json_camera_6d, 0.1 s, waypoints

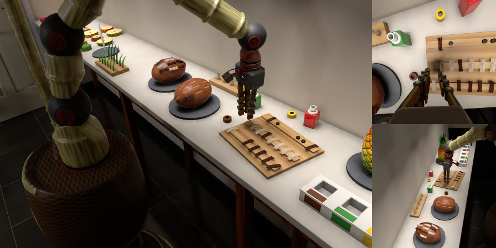R 211 -43 1070, 8 75 65, 45 56 -70, 22. Base. Camera 1510, -11 -83 -55
{"arm": {"position": [0.211, -0.043, 1.070], "rotation": [0.890, -0.351, 0.292, 0.449, 0.558, -0.698], "gripper": 0.022}, "base": [0.000, 0.000, 0.000]}

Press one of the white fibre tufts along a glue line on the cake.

{"arm": {"position": [0.238, -0.019, 1.073], "rotation": [0.884, -0.337, 0.325, 0.456, 0.458, -0.763], "gripper": 0.022}, "base": [0.000, 0.000, 0.000]}
